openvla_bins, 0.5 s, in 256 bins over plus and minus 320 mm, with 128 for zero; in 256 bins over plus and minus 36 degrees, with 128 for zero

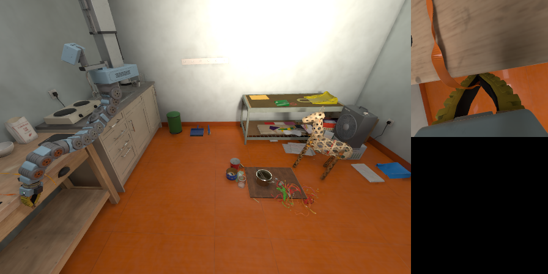R -995 383 932, -32 90 29, 2 -29 96, 0. Base. Camera 1588, -4 -84 -54

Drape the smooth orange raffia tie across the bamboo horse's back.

139 114 118 128 125 126 0 128 128 128
